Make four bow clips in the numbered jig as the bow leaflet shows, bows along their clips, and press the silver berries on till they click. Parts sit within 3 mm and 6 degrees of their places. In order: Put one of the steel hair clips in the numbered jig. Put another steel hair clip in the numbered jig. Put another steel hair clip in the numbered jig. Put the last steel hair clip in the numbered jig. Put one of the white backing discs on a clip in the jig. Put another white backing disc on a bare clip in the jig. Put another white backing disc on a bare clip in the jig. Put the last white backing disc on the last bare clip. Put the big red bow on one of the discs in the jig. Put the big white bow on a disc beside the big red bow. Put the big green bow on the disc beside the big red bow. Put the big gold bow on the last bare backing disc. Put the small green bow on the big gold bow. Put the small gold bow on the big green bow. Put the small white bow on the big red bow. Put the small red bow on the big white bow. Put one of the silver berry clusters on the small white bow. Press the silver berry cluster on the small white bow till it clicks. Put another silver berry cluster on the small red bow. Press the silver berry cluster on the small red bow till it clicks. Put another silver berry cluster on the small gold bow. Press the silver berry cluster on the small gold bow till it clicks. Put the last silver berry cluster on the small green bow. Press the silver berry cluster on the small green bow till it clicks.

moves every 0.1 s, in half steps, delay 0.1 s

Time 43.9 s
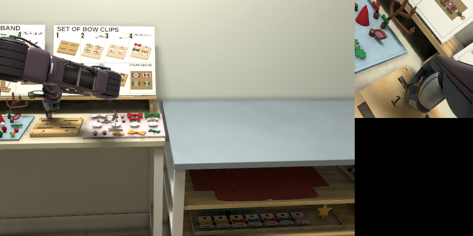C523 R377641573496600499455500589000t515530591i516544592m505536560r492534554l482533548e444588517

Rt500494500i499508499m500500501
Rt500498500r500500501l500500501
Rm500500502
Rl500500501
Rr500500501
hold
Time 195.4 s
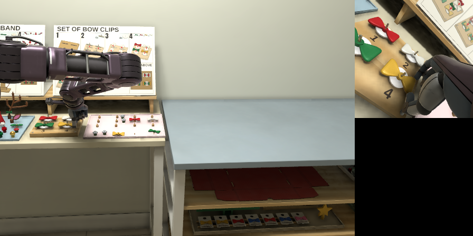C523 R406642558500600500490500600019t513516591i514560592m505536559r492534553l482533547e462572502

Rt500496500i499507500m500500502r500500502
Rl500500501
Ri500501500m500500502l500500501
Rr500500501
hold
Rl501500501
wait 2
R507476499t501511500i501489500
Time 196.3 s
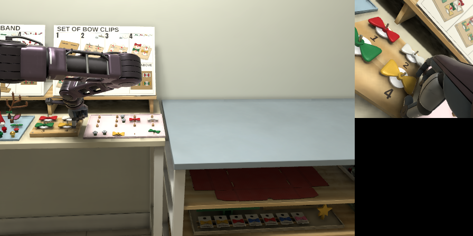C523 R406642558500600500490500600027t513512591i513567592m505536562r492534555l482533550e462572502

R522456498500502500500t500504499i500496499
R556458498500508500500t500503500i500496500e527460460
R587480498500514500500t500502500i500497499e528470446
R608498499500520500500t501504499i502490497m500500498r500500498l500500499e527480439
R615506498500524500500t501503500i501496500m500500501r499500500l500499500e524486438
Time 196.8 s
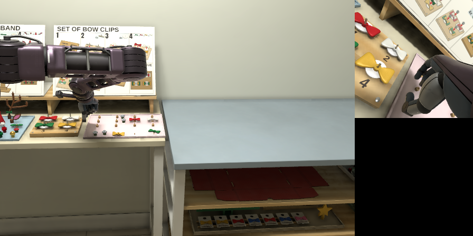C523 R422636558500600500498500600014t513520590i514557590m505536562r492534555l482533550e468565492

R617510500500528500500t501503500i500499501m500500501r500500501
R614510500499528498500t500501500i500499501m500500501r500500501l500500501
R612510498499528498500t500507497i501492497m500500498r500500498l500501499
R615510498499530498500t500501500i500498500m500501500r500500499l500501500
R615510498500528500500i499503501m500500501r500500501
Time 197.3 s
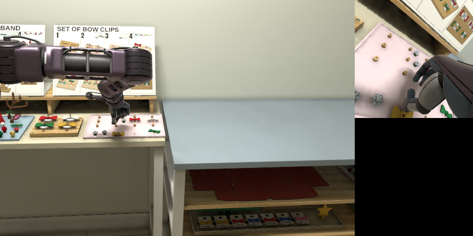C523 R451638558500600500522501597005t514525589i515550590m505536561r492534554l482533549e472564481

R611510499500526500500m500500501r500500501l500500501e503496487
R607510498502524499500r500500501e502494490
R594508501500520497500
R577506499500514497500
R554502500500508500500
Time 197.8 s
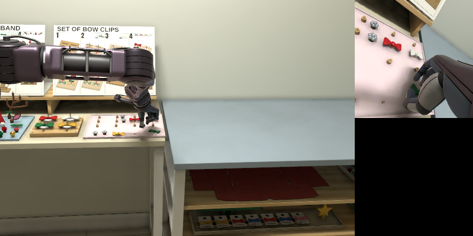C523 R476641558499600500540501592010t514523590i514555591m505536562r492534556l482533550e472563479

R530500499500504500500
hold
hold
hold
R497514500500502497500
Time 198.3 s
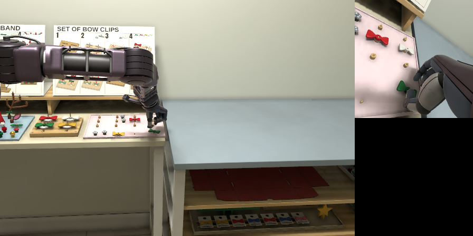C523 R480641558499600500541501591010t514523590i514555591m505536562r492534556l482533550e472563479

R497528500
R497530500502502499500
R497520500
R497510500
hold
